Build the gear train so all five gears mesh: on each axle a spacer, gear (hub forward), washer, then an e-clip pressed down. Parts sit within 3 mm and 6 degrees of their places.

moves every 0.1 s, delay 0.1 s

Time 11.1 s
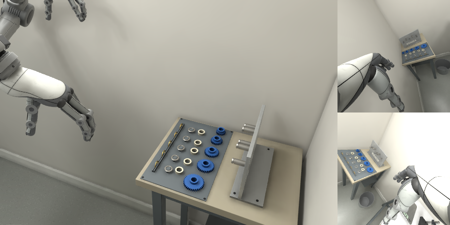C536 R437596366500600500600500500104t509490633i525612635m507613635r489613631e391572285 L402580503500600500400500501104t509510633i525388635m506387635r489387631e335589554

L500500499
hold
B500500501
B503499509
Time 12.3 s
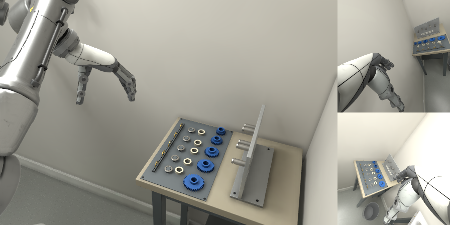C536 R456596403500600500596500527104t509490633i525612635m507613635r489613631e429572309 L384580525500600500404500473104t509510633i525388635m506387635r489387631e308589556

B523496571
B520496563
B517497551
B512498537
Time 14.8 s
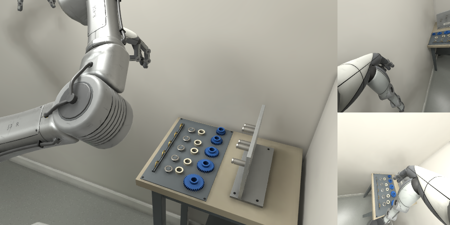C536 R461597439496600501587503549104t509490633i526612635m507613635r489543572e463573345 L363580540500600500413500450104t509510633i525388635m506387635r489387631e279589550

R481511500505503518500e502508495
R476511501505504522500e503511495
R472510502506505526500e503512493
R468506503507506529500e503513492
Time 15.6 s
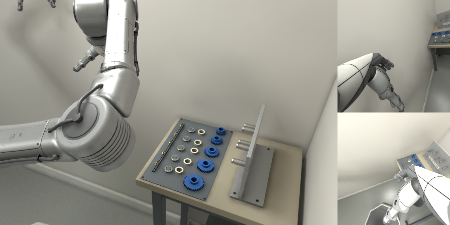C536 R437602443436574521574552542104t509490633i526612635m507613635r489543572e464580339 L363580540500600500413500450104t509510633i525388635m506387635r489387631e279589550

R468465509505516549500e502516491
R477458510502518553500e502517490
R490453511499519556500e502518491
R505451513496520559500e501517490
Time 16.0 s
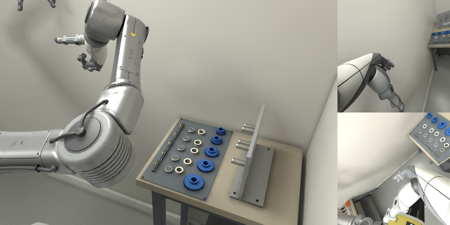C536 R423586448411519542535587534104t509490633i526612635m507613635r489543572e465585336 L363580540500600500413500450104t509510633i525388635m506387635r489387631e279589550

R521452514493522561500e500516488
R537458514490522564500e500517490
R553469514487522566500e500519489
R566484514484521568500e499517489
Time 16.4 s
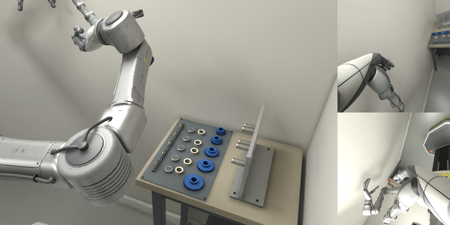C536 R432565455439458567465590525104t509490633i526612635m507613635r489543572e464591332 L363580540500600500413500450104t509510633i525388635m506387635r489387631e279589550

R575501512482520569500e498517487
R580519509480519570500e498518488
R582537506479518570500e498517489
R580553503479519568500e498515490
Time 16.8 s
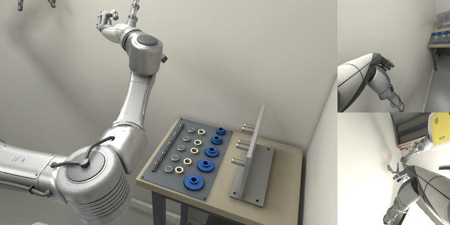C536 R464564462510454588409532527104t509490633i526612635m507613635r489543572e464597327 L363580540500600500413500450104t509510633i525388635m506387635r489387631e279589550

R578567498479521565500e498512492
R573580492478524560500e498513492
R566588484475525554500
R554590477473524546500e500509498
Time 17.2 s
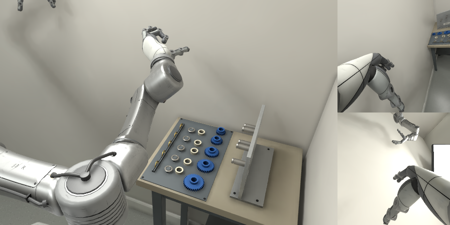C536 R498592462553512584425461553104t509490633i526612635m507613635r489543572e463601323 L363580540500600500413500450104t509510633i525388635m506387635r489387631e279589550

R541583471472522538500e501510500
R526575468472517532500e502508503
R515564466474513527500e502502504
R503554467475509524500e502502504
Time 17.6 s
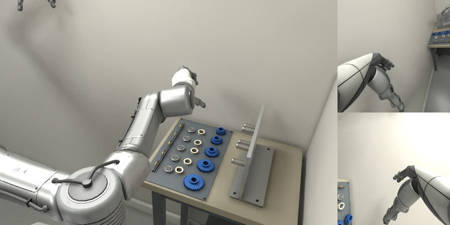C536 R516629450550569552470457585104t509490633i526612635m507613635r489543572e463604323 L363580539500600500413500450104t509510633i525388635m506387635r489387631e279589550

R495546468477506522500
R489538470480503520500
R485530473483501518500
R484523476485499516500
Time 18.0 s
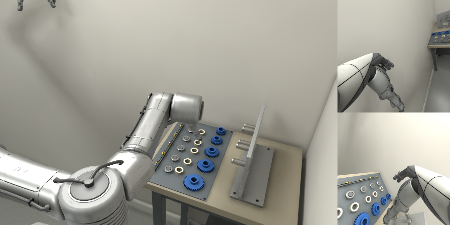C536 R514650436527593523489479597104t509490633i526612635m507613635r489543572e463604323 L363580539500600500413500450104t509510633i525388635m506387635r489387631e279589550

R484517479487498514500
R485512483490498512500
R487508487492499510500
R490505490494499507500
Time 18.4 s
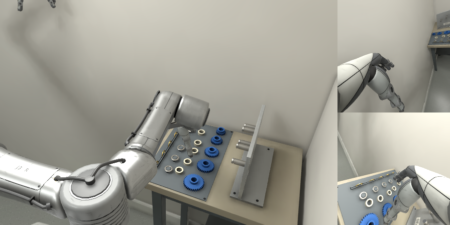C536 R507659427507600506490495599104t509490633i526612635m507613635r489543572e463603324 L363580539500600500413500450104t509510633i525388635m506387635r489387631e279589550

R494502494497499504500
R497500497499499502500
hold
hold
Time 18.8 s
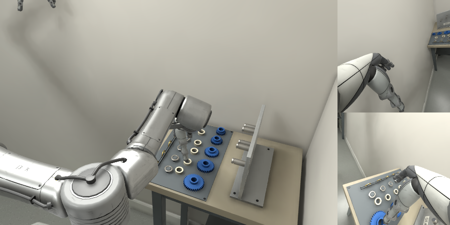C536 R504661424500600500489500599104t509490633i526612635m507613635r489543572e464603325 L363580539500600500413500450104t509510633i525388635m506387635r489387631e279589550

hold
hold
R499499499
R498498499
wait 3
